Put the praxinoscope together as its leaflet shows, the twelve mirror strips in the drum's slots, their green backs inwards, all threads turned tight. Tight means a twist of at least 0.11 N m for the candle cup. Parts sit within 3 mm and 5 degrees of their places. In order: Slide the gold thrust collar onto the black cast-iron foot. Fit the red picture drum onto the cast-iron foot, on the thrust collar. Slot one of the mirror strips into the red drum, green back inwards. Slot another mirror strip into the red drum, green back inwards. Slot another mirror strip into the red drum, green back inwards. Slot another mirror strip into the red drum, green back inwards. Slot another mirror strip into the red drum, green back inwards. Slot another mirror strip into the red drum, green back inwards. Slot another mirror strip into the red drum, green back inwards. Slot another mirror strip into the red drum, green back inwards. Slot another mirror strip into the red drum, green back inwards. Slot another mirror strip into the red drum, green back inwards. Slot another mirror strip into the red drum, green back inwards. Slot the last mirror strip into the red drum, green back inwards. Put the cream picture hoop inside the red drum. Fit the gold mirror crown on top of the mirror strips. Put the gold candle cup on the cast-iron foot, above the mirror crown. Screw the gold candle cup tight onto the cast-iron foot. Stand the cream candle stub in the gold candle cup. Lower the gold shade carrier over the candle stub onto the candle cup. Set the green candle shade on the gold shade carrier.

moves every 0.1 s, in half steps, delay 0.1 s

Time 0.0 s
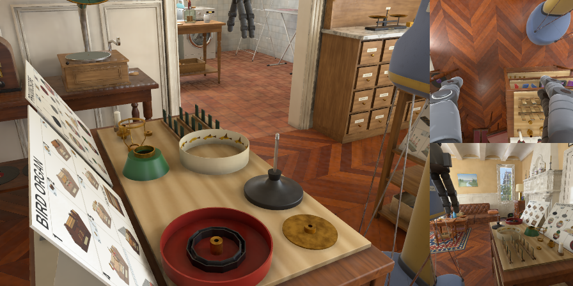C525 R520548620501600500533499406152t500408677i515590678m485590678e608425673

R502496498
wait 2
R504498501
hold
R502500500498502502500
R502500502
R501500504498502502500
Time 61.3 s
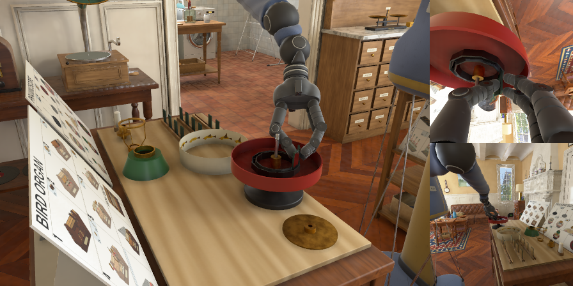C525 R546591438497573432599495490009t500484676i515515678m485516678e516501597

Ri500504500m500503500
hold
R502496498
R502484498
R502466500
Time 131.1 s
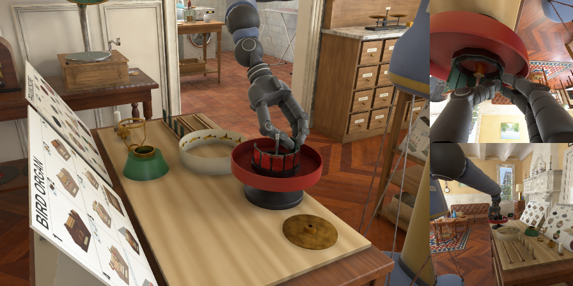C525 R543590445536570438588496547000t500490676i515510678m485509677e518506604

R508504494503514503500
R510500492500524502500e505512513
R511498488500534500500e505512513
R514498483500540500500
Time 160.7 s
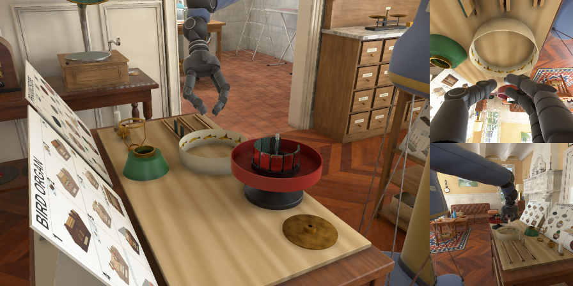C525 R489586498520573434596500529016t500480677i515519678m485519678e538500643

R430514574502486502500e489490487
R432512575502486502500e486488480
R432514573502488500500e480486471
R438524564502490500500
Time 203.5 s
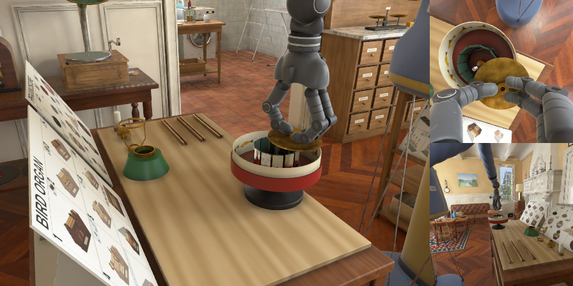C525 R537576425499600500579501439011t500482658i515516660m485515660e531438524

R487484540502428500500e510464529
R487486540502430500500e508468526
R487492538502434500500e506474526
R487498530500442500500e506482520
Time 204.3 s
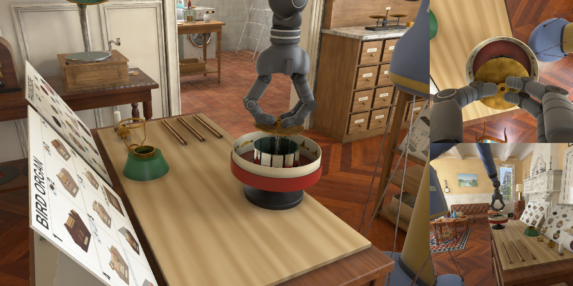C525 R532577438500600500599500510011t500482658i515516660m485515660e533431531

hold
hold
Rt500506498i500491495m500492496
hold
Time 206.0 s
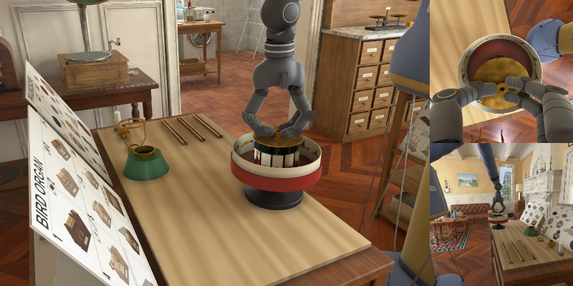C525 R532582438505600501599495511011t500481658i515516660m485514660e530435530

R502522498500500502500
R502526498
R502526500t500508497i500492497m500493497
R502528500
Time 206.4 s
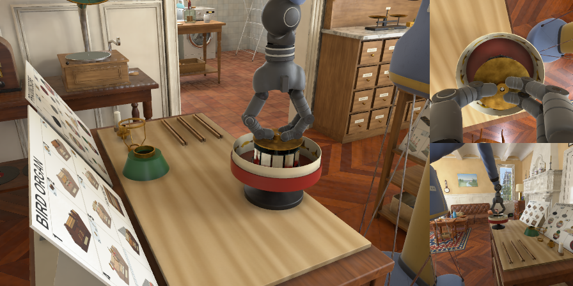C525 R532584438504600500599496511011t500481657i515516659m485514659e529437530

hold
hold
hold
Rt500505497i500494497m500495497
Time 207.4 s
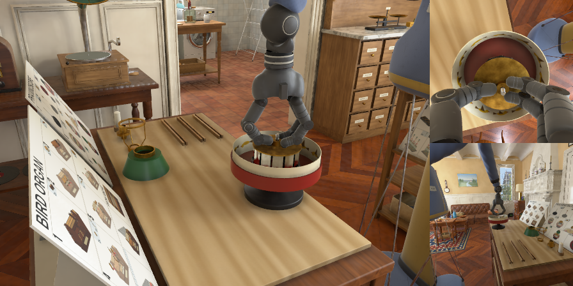C525 R532588438504600501599496511016t500479657i515519660m485517660e529439529

Rt500486503i500513500m500515500
Rt500487503i500509500m500508500
R502500498t500490502i500502500
Ri500498500m500498500
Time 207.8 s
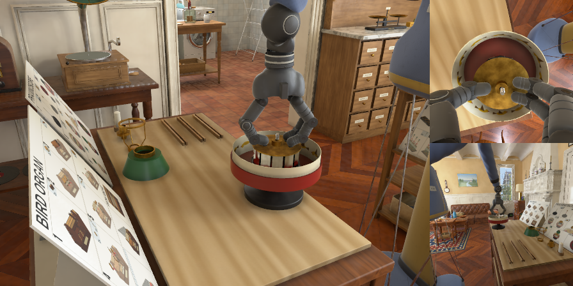C525 R532587438504600501599496511041t500467659i515531660m485530660e529439529

Rt500496501
Rt500498501
Rt500500501
hold
Rt500501502
Rt500502502
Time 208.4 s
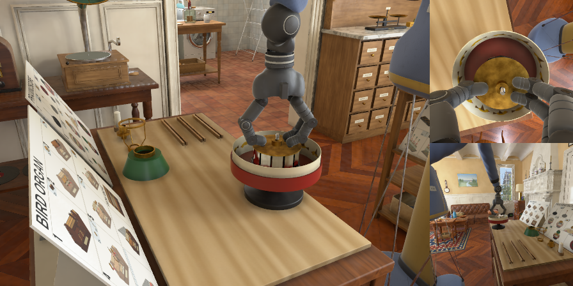C525 R532587438504600501599496511041t500465658i515529660m485528660e529439529

Rt500502502
Rt500502501
Rt500502501
R504500499t500502501
R504488499e504492501
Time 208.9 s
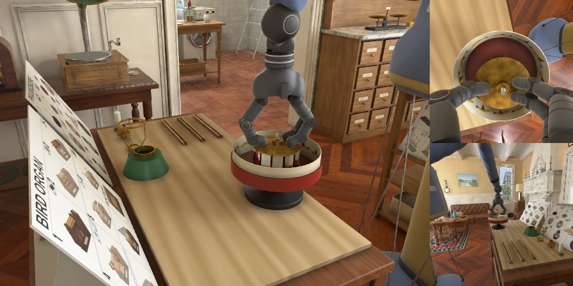C525 R532587438504600501599496511038t500468659i515529660m485528660e529439529

R504470501t500502500
R495446505500498500500t500502499
R482436514500494500500t500501499
R455460535500486500500
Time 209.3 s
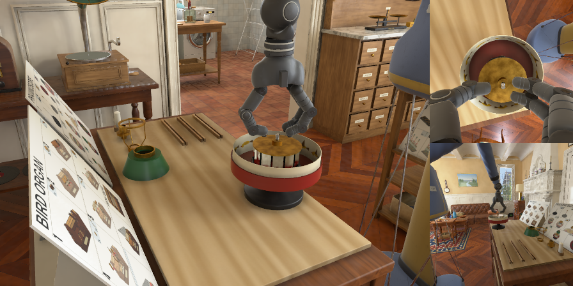C525 R530578440504600501599496513036t500470659i515529660m485528660e531432533

R429492552500478502500e485506550
R414510563500474500500e470534561
R412514564500474500500e464552570
R414514563500476502500e469548563
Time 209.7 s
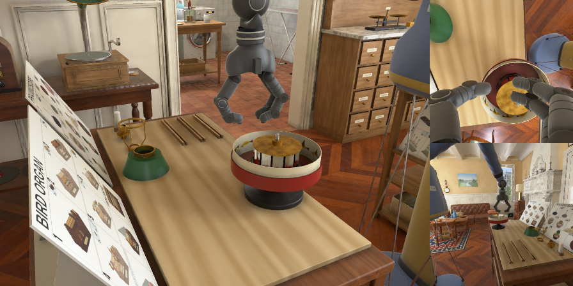C525 R512579452504600500595496530036t500470659i515529660m485528660e526437547

R418512562502474502500e472548559
R418508562501474504500e478542552
R416512563501474504500e479548555
R414510563500476502500e483542549
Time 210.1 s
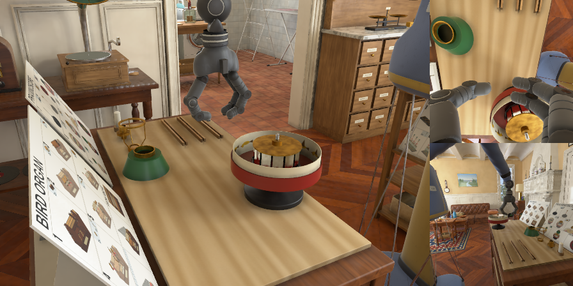C525 R494581466503600501587497548036t500470659i515529660m485528660e522446560

R416514563500476502500e483548547
R416512563501474504500e487538538
R416512563502474502500e488542536
R415510561500474502500e489540532
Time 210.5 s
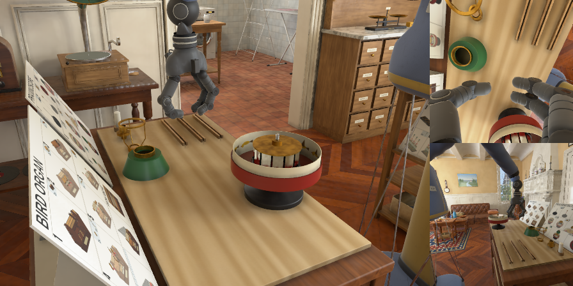C525 R475585480502600501576498564036t500470659i515529660m485528660e519454569

R416512563499476504500e490536524
R416512563501476504500e489544522
R416510563501474504500e490540516
R416512563500474502500e493526505
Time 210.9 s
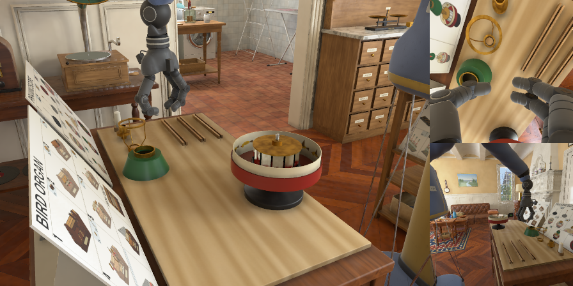C525 R456588494501600501563498578036t500470659i515529660m485528660e517461575

R416510561500474502500e492532500
R416510563501474504500e490542500
R418512563501476504500
R416510561499476504500e489540485
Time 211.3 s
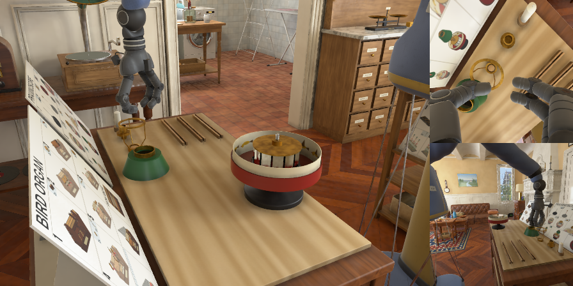C525 R437591508501600500547499588036t500470659i515529660m485528660e516467576

R421516558499476504500e486550478
R438534547502482502500e488556473
R460546530502488502500e488560473
R481546512e491564488
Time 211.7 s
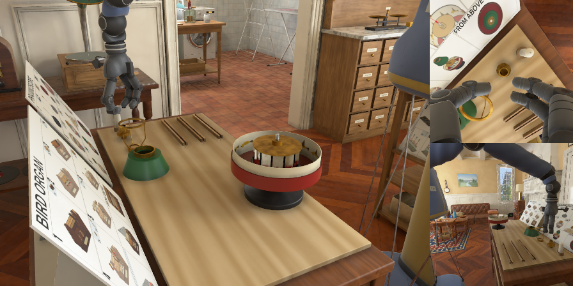C525 R422598518501600500533500594036t500470659i515529660m485528660e513477572

R497536503
R504518499
R505500497500498502500
hold
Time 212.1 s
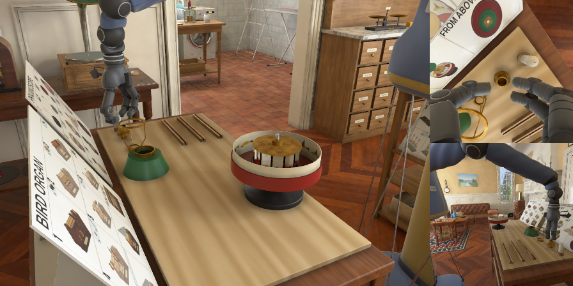C525 R422603519500600500532500595036t500470659i515529660m485528660e513482573

hold
hold
R502508498
R502520498
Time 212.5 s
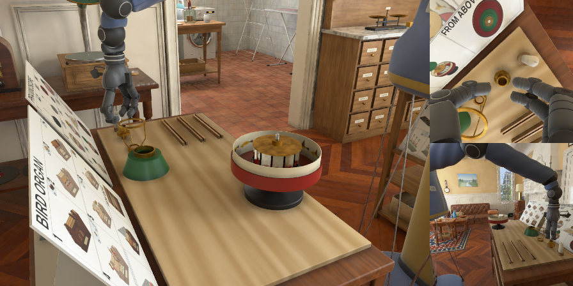C525 R422604519500600500532500595036t500470659i515529660m485528660e513482573

R502530498
R502534498
R504530499
R504522499
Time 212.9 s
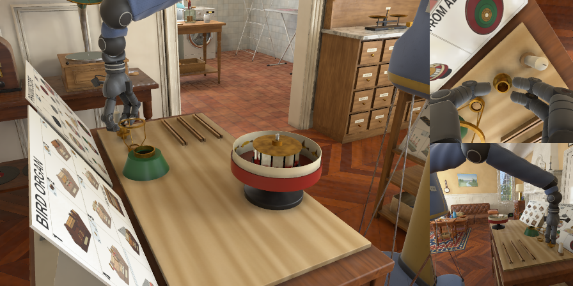C525 R421612519500600500532500595036t500470659i515529660m485528660e512487571

R504512499
hold
hold
hold
hold
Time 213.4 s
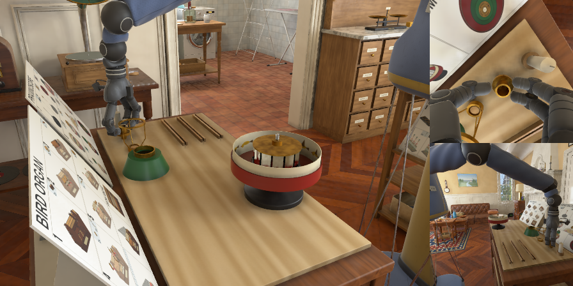C525 R422614519500600500532500595036t500470659i515529660m485528660e512488571

hold
hold
R504494499
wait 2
R502496500
Rt500504500i500496500m500496500
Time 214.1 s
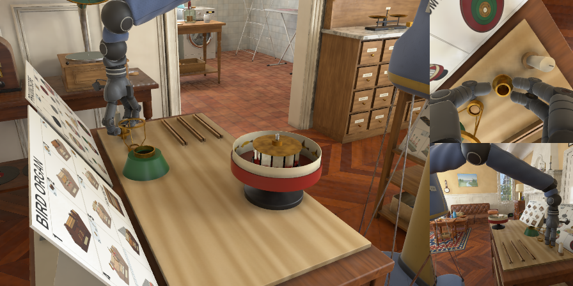C525 R422613519500600500532500595036t500470659i515529660m485528660e512488572

Rt500505500i500495500m500495500
Ri500495500m500495500
Rt500503500i500495500m500495500
Rt500502500i500495500m500495500
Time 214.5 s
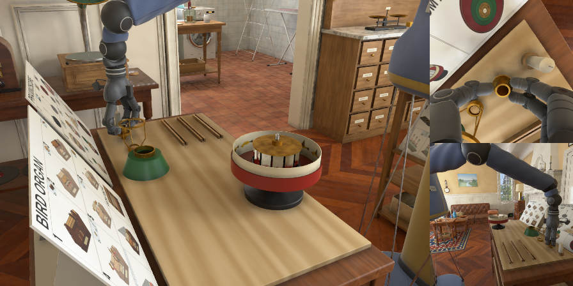C525 R422613519500600500532500595027t500475659i515524660m485524660e512488572

Rt500503500i500495500m500495500
Rt500503500i500495500m500495500
Rt500504499i500495500m500495500
Rt500500499i500499500m500499500
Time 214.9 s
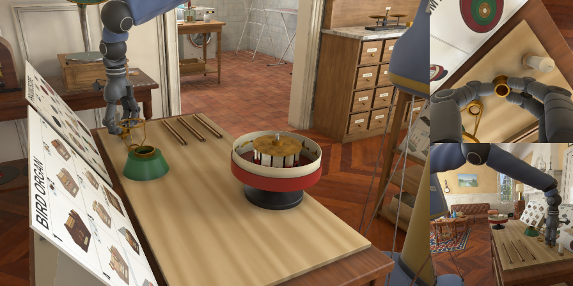C525 R422613519500600500532500595018t500477659i515518660m485518661e512488572

Rt500502498i500499499m500498499
Rt500505497i500496497m500496497
Rt500507497i500495497m500494497
R502494498
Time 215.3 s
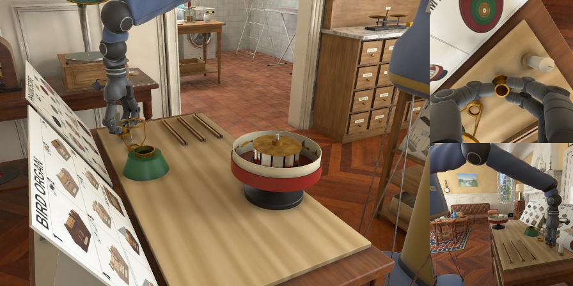C525 R422613519500600500532500595017t500478658i515518660m485518660e512488572

R503482497t500507497i500493497m500493497
R505464497
R504440499
R507420495
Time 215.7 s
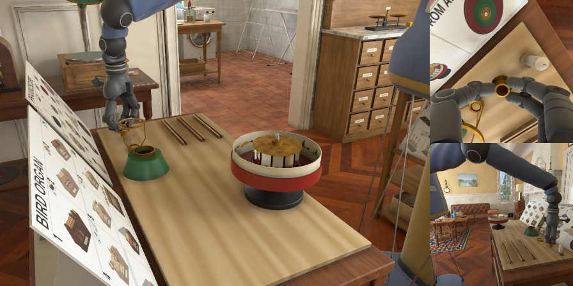C525 R422607519500600500532500595016t500479658i515518660m485518660e513484573

R519406488500492500500
R536408477502484500500
R556426461502472500500
R574448447500462498500
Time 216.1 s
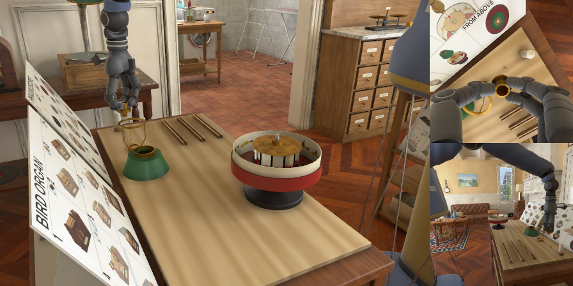C525 R429589514498600500521500598016t500479658i515518660m485518660e515471577

R584466439500458498500
R586474437500456498500
R588480436500454498500e506470491
R588478436500454498500e507470487
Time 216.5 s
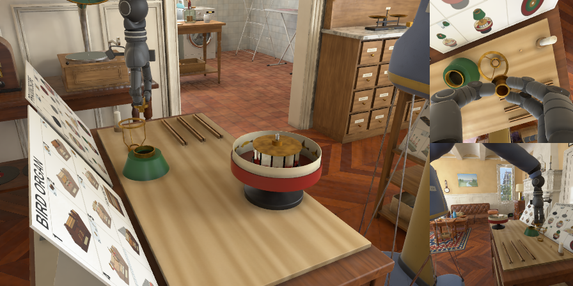C525 R449583499499600500484499599016t500479658i515518660m485518660e517462579

R590480436500454498500e506474483
R588480436500456498500
R588480436500456498500t500505499m500492496
R588478436500454498500
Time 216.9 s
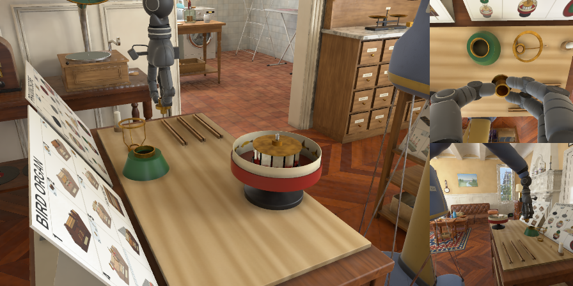C525 R465580487499600501456499590016t500479658i515518660m485518660e519455576

R588478438500454498500
R588478436498456498500
R588478436498456498500
R588480438500456498500e507472459
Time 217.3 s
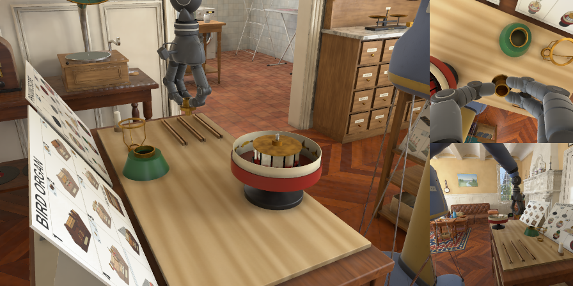C525 R484576474499600500428499570016t500479658i515517660m485517660e520450570

R588480436500456500500
R586478435500456500500
R588480436500454498500
R588480436500454498500
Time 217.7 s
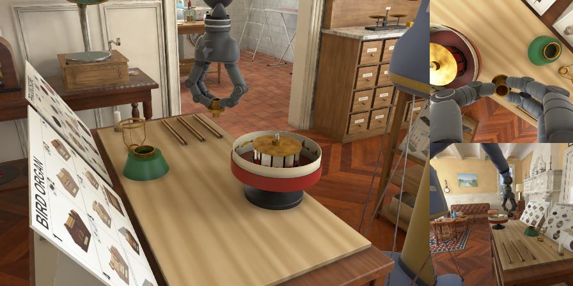C525 R502572460499600500409499542016t500479658i515517660m485517660e523443559

R588480438500456498500
R588478438500456498500
R586478437500456500500
R583482441500458500500e517478442
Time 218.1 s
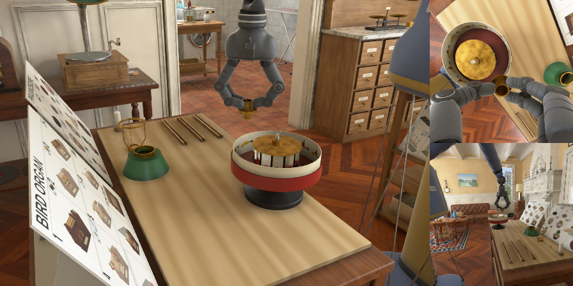C525 R523568446498600501400498505016t500479658i515517660m485517660e526438547

R575488447500462498500e516484446
R563496457500470498500e510494455
R537512473498482500500e500508471
R512522491
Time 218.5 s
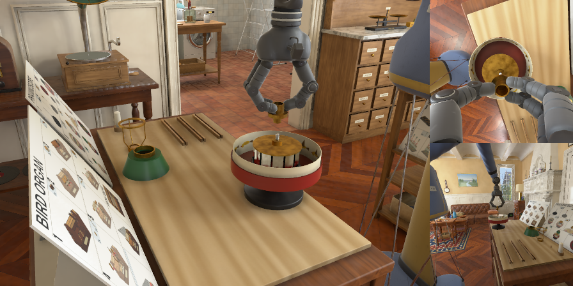C525 R533569438499600500401499486016t500479659i515517660m485517660e529435537

R502518498
R502504498500500498500
hold
hold
